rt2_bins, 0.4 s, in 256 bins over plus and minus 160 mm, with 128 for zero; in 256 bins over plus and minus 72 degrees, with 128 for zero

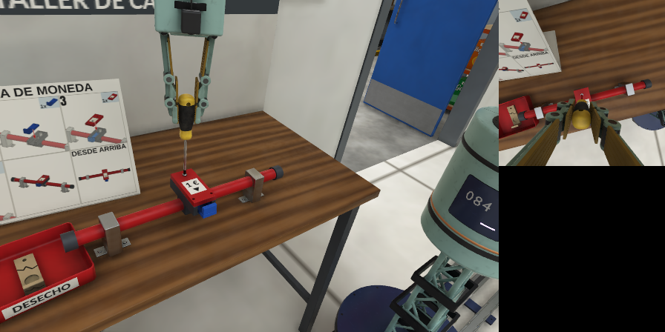R 664 -462 1105, 0 0 -100, -92 40 0, 32. Base. Camera 980 128 1420, -55 -63 -55, -80 59 12

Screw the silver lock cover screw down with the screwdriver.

0 128 128 128 128 128 65 255 128 128 128
